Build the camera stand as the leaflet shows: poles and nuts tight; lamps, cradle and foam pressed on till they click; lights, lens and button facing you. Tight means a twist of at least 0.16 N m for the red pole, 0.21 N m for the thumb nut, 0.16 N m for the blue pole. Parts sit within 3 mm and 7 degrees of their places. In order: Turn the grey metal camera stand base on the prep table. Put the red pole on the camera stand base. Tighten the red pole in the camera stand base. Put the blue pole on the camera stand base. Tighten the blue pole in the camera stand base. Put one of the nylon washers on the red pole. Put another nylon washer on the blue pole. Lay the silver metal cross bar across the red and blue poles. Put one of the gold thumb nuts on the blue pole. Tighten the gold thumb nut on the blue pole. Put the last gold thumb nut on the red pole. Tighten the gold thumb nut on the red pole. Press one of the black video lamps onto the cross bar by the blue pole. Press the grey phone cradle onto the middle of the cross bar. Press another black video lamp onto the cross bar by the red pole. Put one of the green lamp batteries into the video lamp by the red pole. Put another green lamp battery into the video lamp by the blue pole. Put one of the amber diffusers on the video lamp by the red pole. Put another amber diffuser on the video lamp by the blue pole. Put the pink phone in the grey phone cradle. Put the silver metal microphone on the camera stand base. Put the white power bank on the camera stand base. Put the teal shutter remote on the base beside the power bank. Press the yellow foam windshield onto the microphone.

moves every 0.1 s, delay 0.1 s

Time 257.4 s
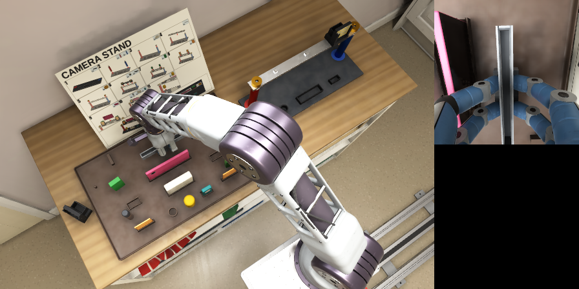C570 R460754347500600500449500586009t518487645i518512645m482512646r482487645e518633301

R545459527
R548459528
R549460529500499499500
R549461528
R549462529
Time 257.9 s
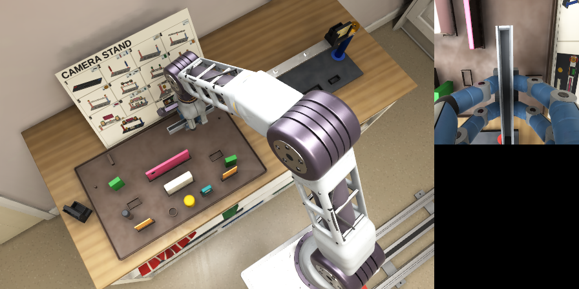C570 R484733362500600500448500585009t518487645i518512645m482512646r482487645e537622299

R549462529
R549464530
R551466530
R553473531
R556479533
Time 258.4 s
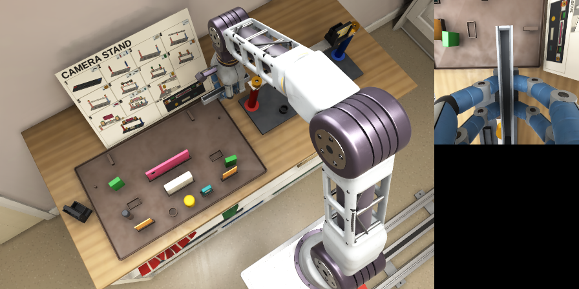C570 R511715377500600500448500585009t518487645i518512645m482512646r482487645e551618299

R557488534
R559495535501499500500
R559500535
R559502535
R559504534
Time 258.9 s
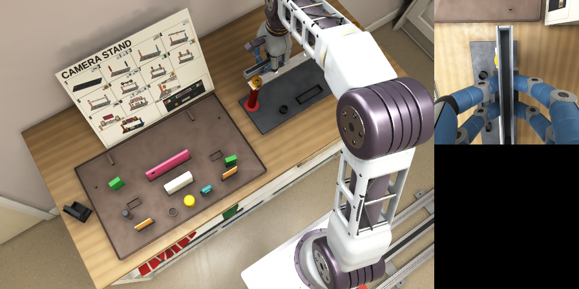C570 R541712394499600500447500585009t518487645i518512645m482512646r482487645e561620307

R559506534
R555507532
R548508528
R535510521
R521514512
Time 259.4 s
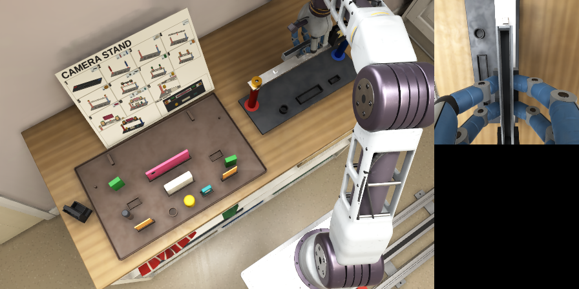C570 R567716409499600500447500585009t518487645i518512645m482512646r482487645e570627319

R509513505
R503507502
hold
hold
hold
hold
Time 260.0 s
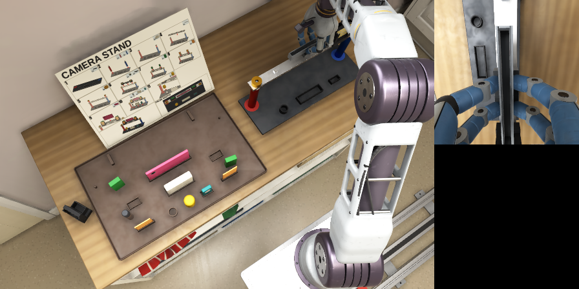C570 R569719411500600500447500585009t518487645i518512645m482512646r482487645e571628321

R499502500
R499504500500501500500
R500505500
R500505500
R500506500
R500506500
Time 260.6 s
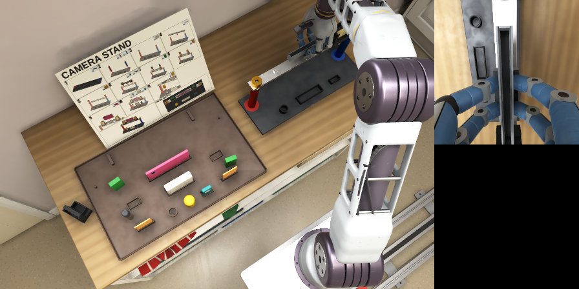C570 R569722411500600500448500585009t518487645i518512645m482512646r482487645e571628321

R500506500
R500506500
R500506500
R500505500
R500506500
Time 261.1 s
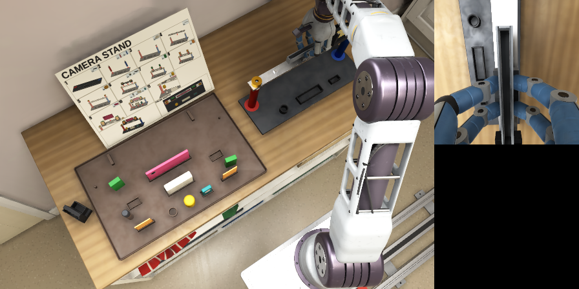C570 R569725411500600500448500585009t518487645i518512645m482512646r482487645e571629322

R500505500
R500500500
Rm500463476
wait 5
R500503500
R500507500
R500509500
R500511500
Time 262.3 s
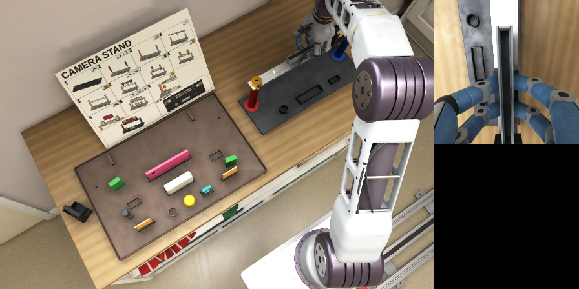C570 R569726411500600500448500585009t518488645i518512645m482512645r482488645e571629323

R500511500
hold
R500507499
R500505499
R500502500
R500500500
hold
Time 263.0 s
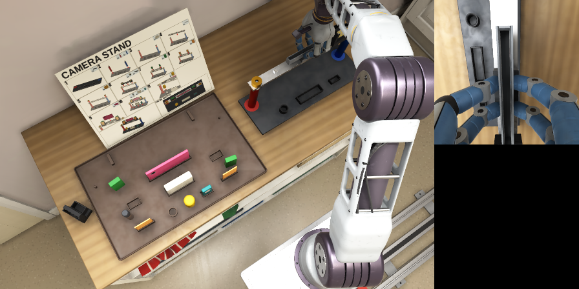C570 R569726411500600500448500585009t518487645i518512645m482512646r482487645e571629323

hold
Rt500513494i500480491m500479491r500520491
Rt500499500i500499500m500499500r500501500
Ri500501500m500501500r500499500
hold
Rt500500499m500500499r500500499
Rt500499500i500500499
Rt500497500i500502500m500502500r500498500
Ri500502500m500502500r500498500
Rt500499500i500502500r500498500
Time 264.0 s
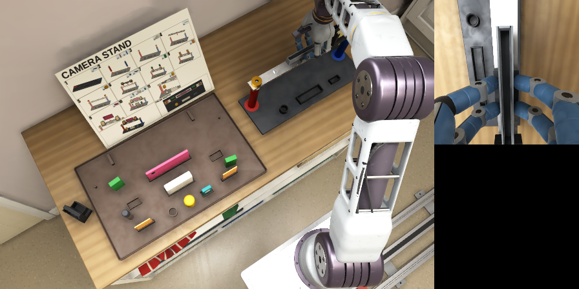C570 R569726411500600500448500585017t518483645i518516646m482516646r482484645e571629323

Ri500502500m500502500r500498500
hold
Rt500499501i500502501r500498501
hold
R500495500t500495501i500505501m500505501r500495501
R500486500t500492500i500508500m500509500r500492500
R495480497t500489500i500511500m500512500r500489500
R486481492t500488500i500512500m500512500r500488500
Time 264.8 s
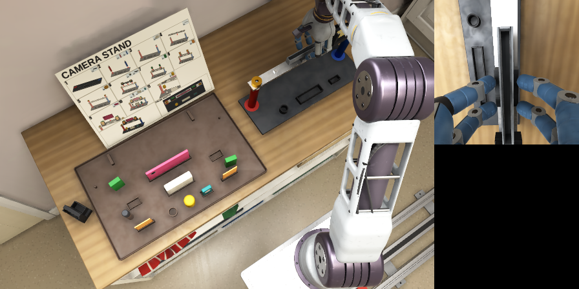C570 R569722411500600500448500585031t518477646i518523646m482523646r482477646e570628321

R472485482500502500500
R458488473500505500500
R447492465499508500500i500502500
R441496462499510500500
R439500461500511500500
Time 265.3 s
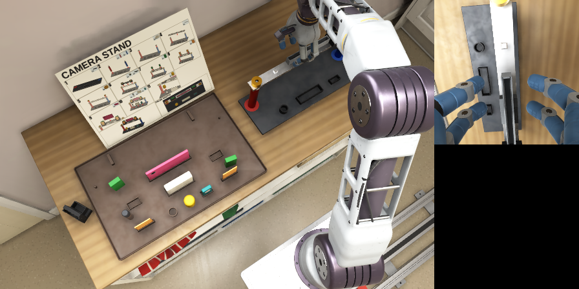C570 R550716398500600500455500589050t518467646i518533646m482533646r482467646e562621309

R438503460500512501500
R439505460499512501500
R439506460499512501500
R439508461499512500500
R439509461500512500500
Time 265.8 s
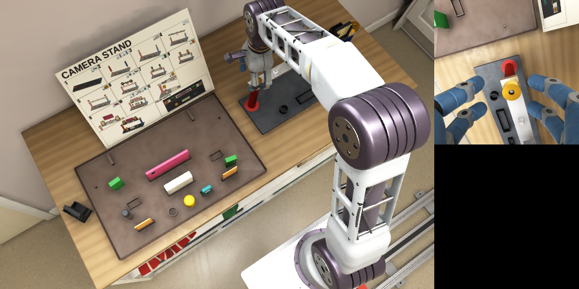C570 R518718378500600500475500597051t518467646i518533646m482533646r482467646e552618299

R439510461500512501500
R439510460499512501500
R439511461499512501500
R439511461500511501500
R440511461500511501500
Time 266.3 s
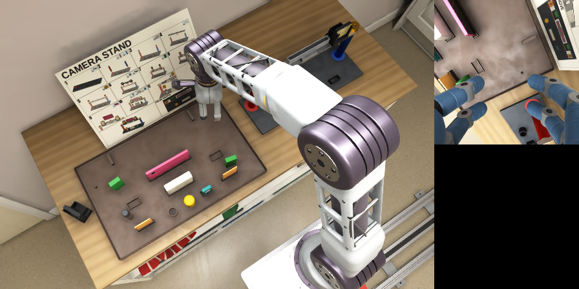C570 R486723358501600500496500600051t518467646i518533646m482533646r482467646e540619293

R440512461499512500500
R439513461499512500500
R439512461500512501500
R440512461500512501500
R440513461499512501500
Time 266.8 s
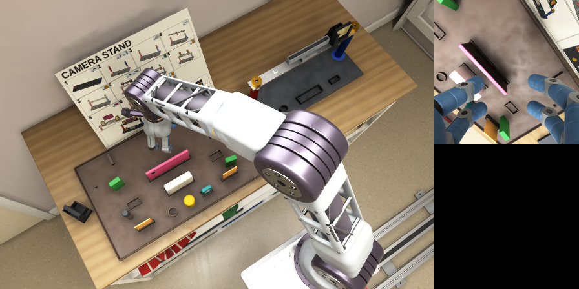C570 R455729338501600500517499599051t518467646i518533646m482533646r482467646e522625290

R439514461499511501500
R439514461500511501500
R440514461500511500500
R440514461500512500500
R440515462500511501500
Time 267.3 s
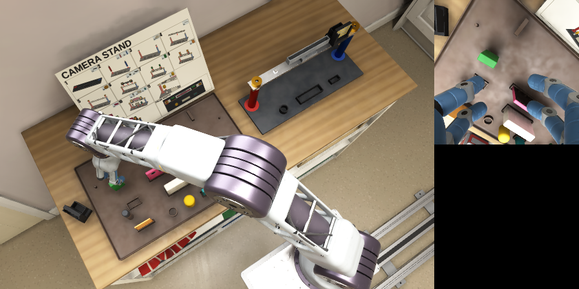C570 R424736318501600500537500593051t518467646i518533646m482533646r482467646e502639284

R440516462500510501500
R443516464499507501500
R448516466
R460516474500501501500
R474518483
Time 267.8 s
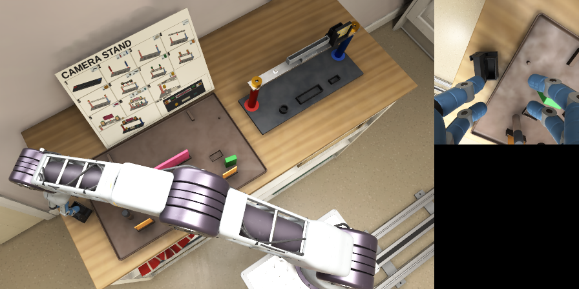C570 R395744300500600500548500588051t518467646i518533646m482533646r482467646e483661278

R488514492
R496507498
R499502500
hold
hold
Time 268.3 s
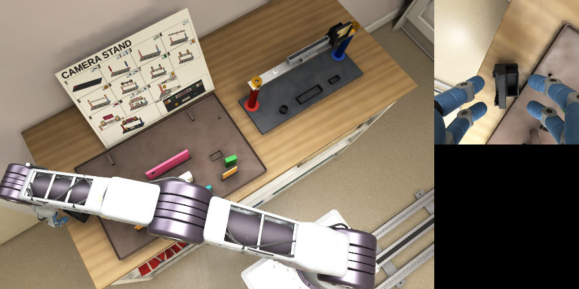C570 R390749297500600500548500587051t518467646i518533646m482533646r482467646e480665277

R501509499
R502520498
R502531498
R501533499500501500500
R501531499
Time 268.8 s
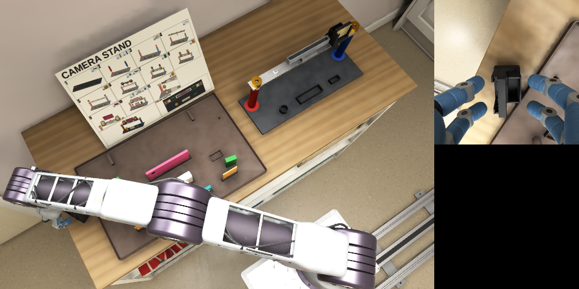C570 R391758296500600500548500587051t518467646i518533646m482533646r482467646e478668277

R500523500
R500512500
hold
hold
R500500500
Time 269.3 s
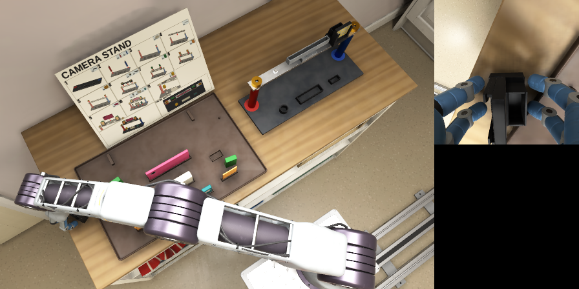C570 R391766296500600500549500587051t518467646i518533646m482533646r482467646e477670277

hold
R499501498
R498501496
R497501495
R497500495
R497500494
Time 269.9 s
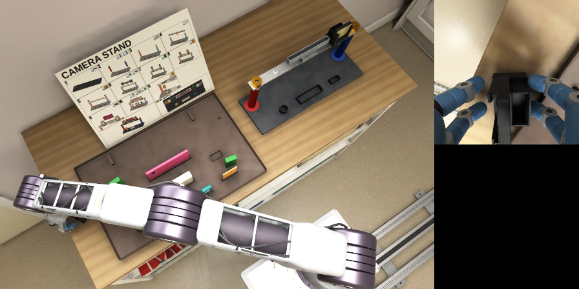C570 R390766294500600500549500587051t518467646i518533646m482534646r482467646e477671276

R497500495
hold
hold
R501501501
R502502503
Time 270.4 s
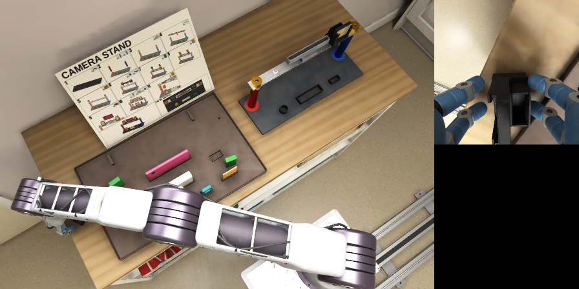C570 R389766293500600500549500587051t518467646i518533646m482534646r482467646e476672276

R502503503
R501504501
R500505500
R500505500
hold
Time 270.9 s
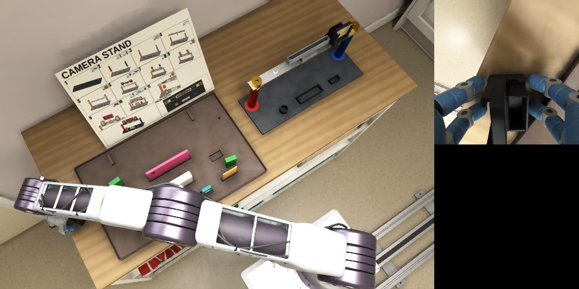C570 R390768294500600500549500587051t518467646i518533646m482534646r482467646e476673276

R500501500
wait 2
Rt500503500i500497500m500497500r500503500
Rt500504500i500495500m500495500r500505500
Rt500504500
Rt500504500i500495500m500495500r500505500
Rt500504500i500496500m500495500r500504500
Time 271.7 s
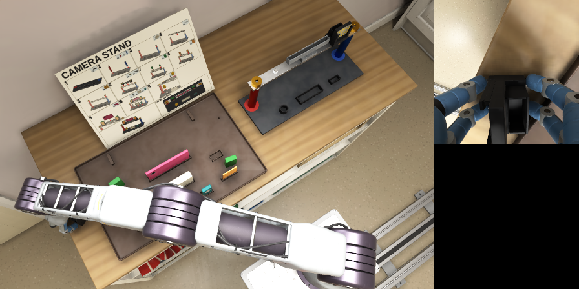C570 R390769294500600500549500587042t518471646i518529647m482529646r482471646e476673276

Rt500511497i500483495m500483495r500517495
Rt500523491i500466486m500466486r500534486
Rt500530487i500458479m500458479r500542479
R500495500t500527489i500462482m500462482r500538482
R501487501t500524491i500464484m500464484r500535484
R508478505500499500500t500523492i500465486m500466486r500534486
R518471512t500522492i500467486m500467486r500532487
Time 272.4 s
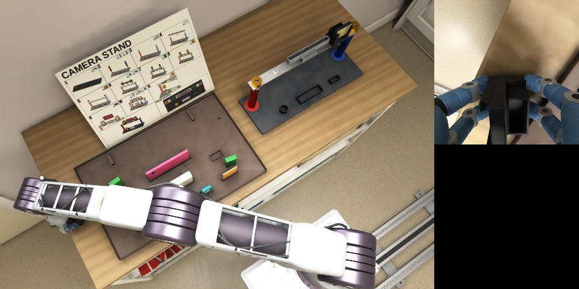C570 R390766294500600500549500587037t518474646i518527646m482527646r482474646e478669276

R530464520500497500500t500521492i500467487m500467487
R538459526500494500500i500468487m500468487r500531488
R545459530500491500500
R549464532500489499500
R552471535500488499500
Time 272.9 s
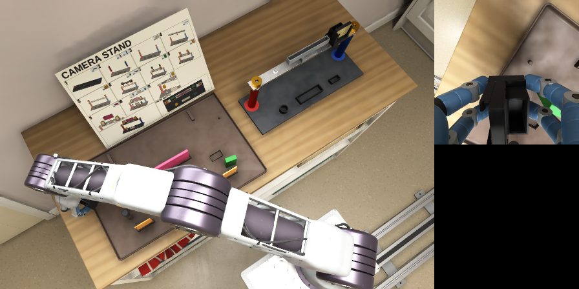C570 R408747306499600500540500592037t518473646i518527646m482527646r482474646e494646281

R554477536500488499500
R555481537500488500500
R556483537500487499500
R556484537500487499500
R556485537500487499500
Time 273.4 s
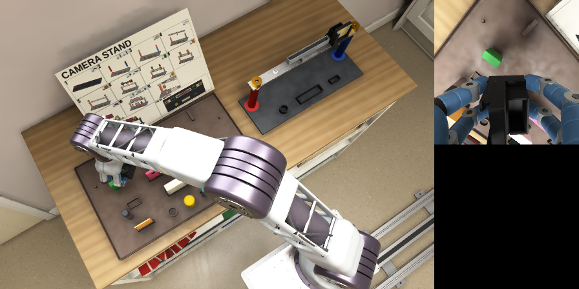C570 R436736324500600500519500598037t518473646i518527646m482527646r482474646e514630287

R556485538500488500500
R556485538501488500500
R556485537501487499500
R556485537500487499500
R556486538500487499500
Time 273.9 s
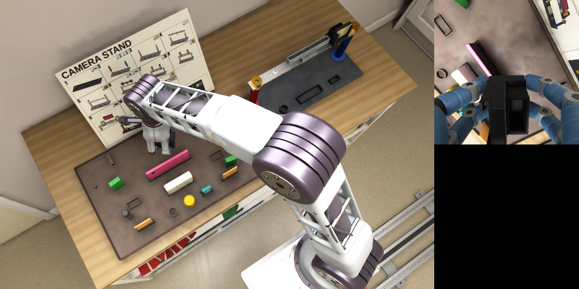C570 R465729343500600500496500600037t518473646i518527646m482527646r482474646e532621291

R557486537500487499500
R556487537501487499500
R556487538501487500500
R556487538501487500500
R557488538500487499500
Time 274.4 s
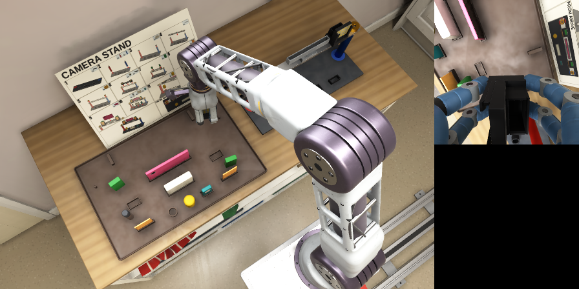C570 R494722363499600500473500596037t518473646i518527646m482527646r482474646e546617295

R557489538500487499500
R557491538500488499500
R557494538501488499500
R556499538501489500500
R553503535500492500500
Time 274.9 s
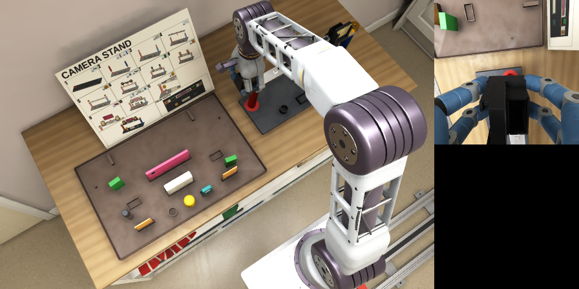C570 R524717382500600500452500588037t518473646i518527646m482527646r482474646e556618302

R547506531500496499500
R534509523
R520513514
R508512506
hold
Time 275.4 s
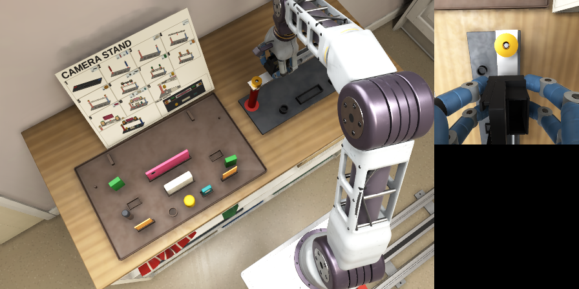C570 R542722394500600499448501585037t518473646i518527646m482527646r482474646e561622310

R500501500
hold
R500500500
R500500500
R500501501
R501503501
R501505501
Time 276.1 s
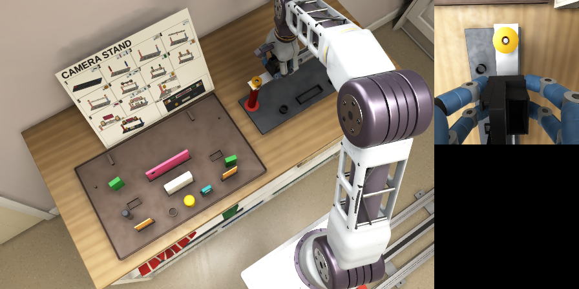C570 R542723394500600500448500585037t518473646i518527646m482527646r482474646e561622310

R500506500
R499506500
R500506500
R500506500
R500506500
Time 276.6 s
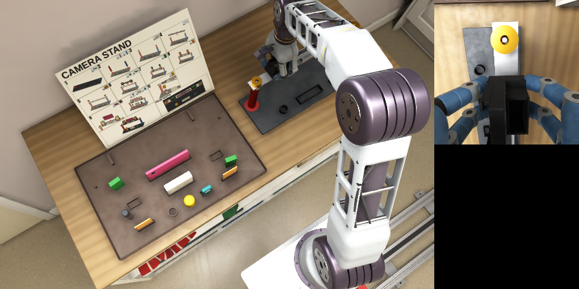C570 R542726394500600500448501585037t518473646i518527646m482527646r482474646e560623312

R500505500
R501506500
R500506500
R500505500
R500500500
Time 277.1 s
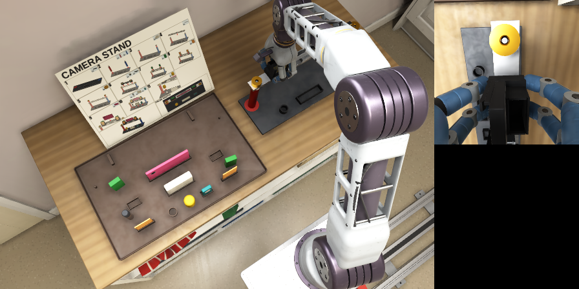C570 R542729394500600500448500585037t518473646i518527646m482527646r482474646e560623312

hold
hold
R501500500
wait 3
R500503500
R500507500
R501509500
R501511500
R501511500500500500500i500467487m500467487r500532487
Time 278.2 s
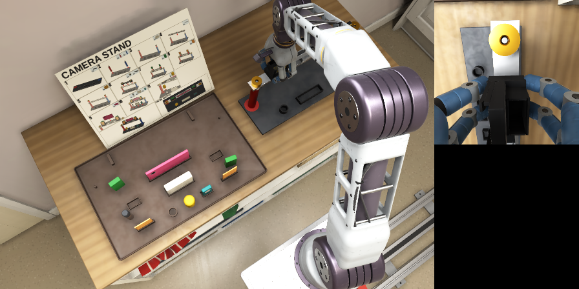C570 R542729394500600500448500585037t518473645i518527646m482527646r482474646e560623312

Rt500522492i500466486m500466486r500533486
R501507500t500523491i500465485m500465485r500534485
R501504500
R501502500
R501500500
hold
R501500500
hold
hold
R500500500
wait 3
Rt500515496i500477493m500477493r500522493
Rt500503499i500496499m500496499r500504499
Rt500499500i500501500m500501500r500500501
Rr500499500
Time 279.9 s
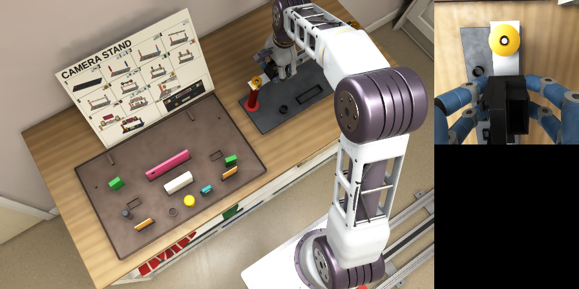C570 R542729394500600500448500585041t518472645i518529646m482529646r482472646e560623312

Rt500499500
Ri500500499m500500499
Rt500496500i500503500m500503500r500497500
Rt500494500i500506500m500505500r500494500
Rt500495501m500505501r500493501
Ri500503501r500496501
R500497500
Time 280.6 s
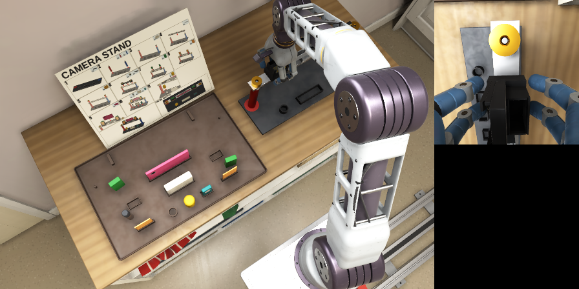C570 R542729394500600500448500585053t518465646i518535646m482535646r482465647e560623312

R500491500
R501481500
R501471500
R500464501
R499464500
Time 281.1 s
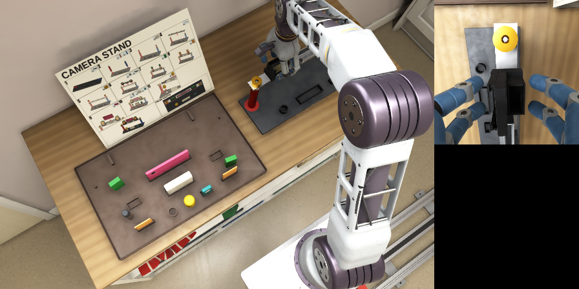C570 R542718394500600500448500585053t518465646i518535647m482535647r482465647e561621308

R500471500
R500484500
hold
hold
R500500500
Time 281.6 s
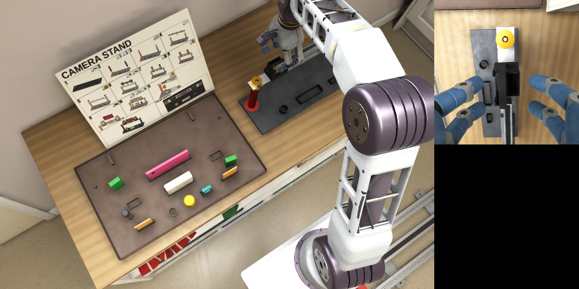C570 R542710394500600500448500585053t518465646i518535647m482535647r482465647e562620306

Rt500501500i500499500m500499500r500501500
R492499495t500504500i500495500m500495500r500505500
R482498488t500508500i500492500m500492500r500508500
R468499479500499500500t500510500i500489500m500489500r500511500
R456502472t500502499i500497499m500497499r500503499
R447506466500499500500t500512497i500482495m500483495r500518495
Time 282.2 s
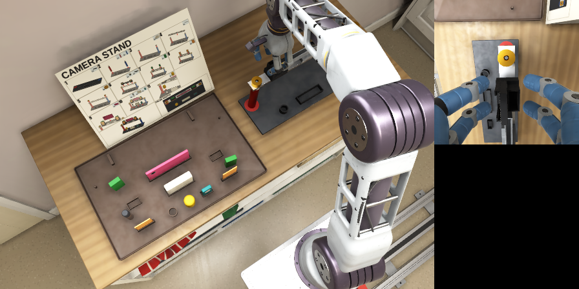C570 R530710387500600500447500585035t518474646i518526647m482526647r482474647e558618301

R443509462500499500500t500502500i500498500m500498500r500502500
R442511461499498501500t500503501i500497501m500497501r500502501
R442512462t500502500i500496500m500496500r500504500
R442513462499499501500t500515495i500478491m500478492r500522491
R442513462500498500500t500500501i500501501m500501501r500499501
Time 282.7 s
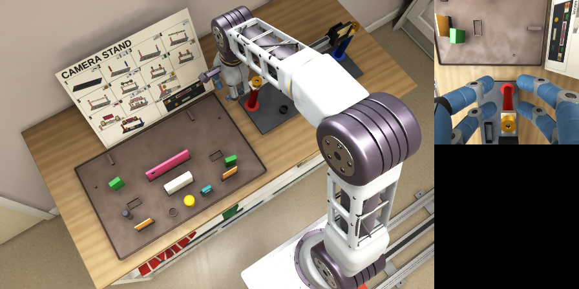C570 R501716367500600500445500584015t518483645i518514644m482514644r482486644e548617294

R442514462
R442515462500498501500r500487505
R442515462i500506501
R443516462499499501500m500502500r500498500
R443516463499499500500
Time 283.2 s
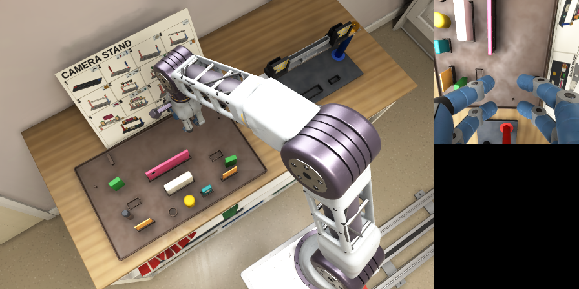C570 R471723348501600500443500582026t518479647i518521647m482521647r482479647e534620291

R443517463500498500500
R443518462500498501500
R443518462
R443519463499499501500
R443520463499498501500
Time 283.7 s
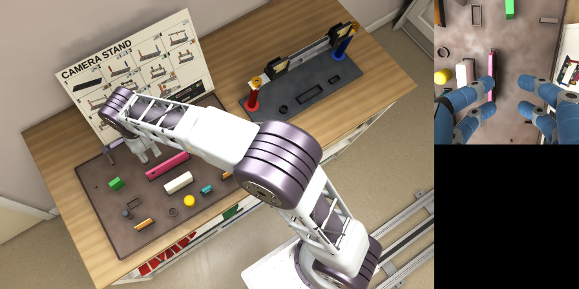C570 R441732329501600500441500581026t518478647i518521646m482521647r482479647e516629288

R448520466
R454520470
R467519479
R480519487500500500500
R492512495
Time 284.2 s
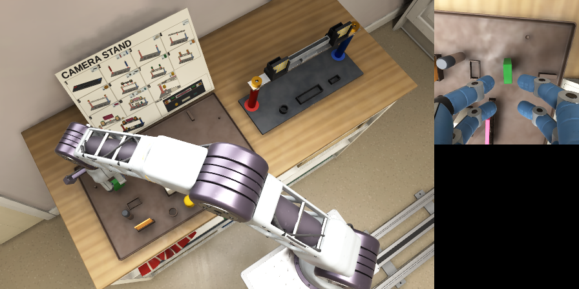C570 R421743316501600500440501580026t518478647i518521646m482521647r482479647e501640285

R497506499
hold
hold
R501507500
R502515501
R502523501
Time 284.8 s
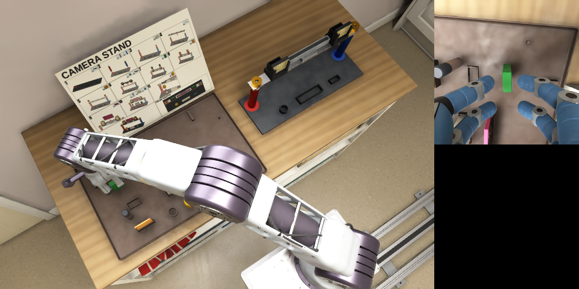C570 R420746315500600500440500580026t518478647i518521646m482521647r482479647e499642285

R502525501
R501523501
R500516501
R500508500
R500503500
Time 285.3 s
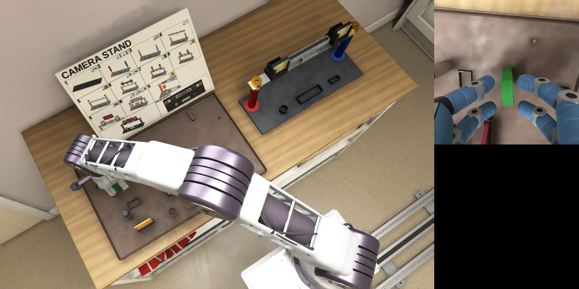C570 R421756316500600500440501580026t518478647i518521646m482521647r482479647e496645286

hold
hold
Rt501503500i500499500m500498500r500502500
Rt501506500i500495500m500495500r500505500
Rt500506500i500492500m500492500r500509500
Rt500506500i500495500m500495500r500505500
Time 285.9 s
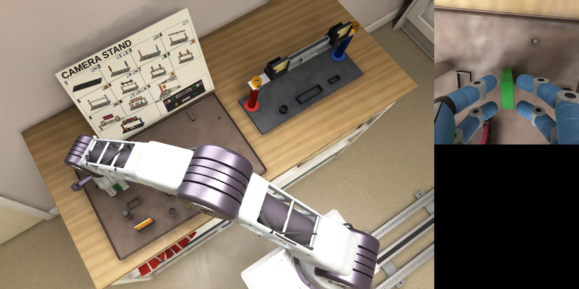C570 R421757316500600500440500580018t519483647i518517647m482517647r482483647e496645286

Rt500506500i500495500m500495500r500505500
Rt500502499i500499499m500499499r500502499
Rt500505497i500492497m500492497r500508497
Rt500509495i500486494m500486494r500513494
R500499500t500511495i500483493m500484493r500516493
